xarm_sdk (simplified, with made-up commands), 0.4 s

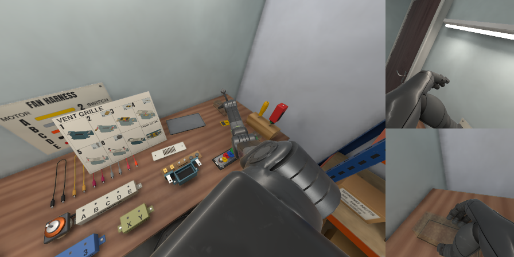R 477 -756 36, 66 -10 -75, -14 -99 0, 50, tips 16 14 124, 21 79 125, 4 78 125, -13 77 122, -28 75 109. L 434 286 591, 89 -36 -28, -44 -84 -33, 96, tips 15 12 123, 21 -106 124, 4 -106 125, -13 -107 122, -28 -104 102. Base. Head -42 47. Camera 54 -55 640, 50 -46 -74, -68 -74 1
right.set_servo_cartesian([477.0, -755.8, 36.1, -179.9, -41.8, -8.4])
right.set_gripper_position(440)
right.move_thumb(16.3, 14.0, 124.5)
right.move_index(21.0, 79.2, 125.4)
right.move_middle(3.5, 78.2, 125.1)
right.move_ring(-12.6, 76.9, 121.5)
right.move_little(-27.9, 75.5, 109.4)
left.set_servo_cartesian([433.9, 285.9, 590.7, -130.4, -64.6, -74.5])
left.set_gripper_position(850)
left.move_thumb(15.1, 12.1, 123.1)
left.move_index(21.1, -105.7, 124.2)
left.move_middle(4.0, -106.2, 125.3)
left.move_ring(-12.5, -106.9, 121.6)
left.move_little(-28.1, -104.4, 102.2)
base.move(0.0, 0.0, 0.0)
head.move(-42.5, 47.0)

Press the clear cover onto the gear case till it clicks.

right.set_servo_cartesian([451.6, -729.9, 81.8, -180.1, -42.1, -0.3])
right.set_gripper_position(312)
right.move_thumb(19.0, 57.0, 111.2)
right.move_index(20.7, 54.6, 120.3)
right.move_middle(3.9, 64.9, 122.0)
right.move_ring(-12.3, 71.9, 120.7)
right.move_little(-27.7, 74.6, 109.4)
left.set_servo_cartesian([434.7, 285.9, 590.5, -130.4, -64.7, -74.5])
left.move_thumb(15.0, 11.9, 123.1)
left.move_index(21.1, -105.6, 124.2)
left.move_ring(-12.6, -106.9, 121.5)
base.move(-0.1, -0.1, 0.0)
head.move(-42.4, 47.0)
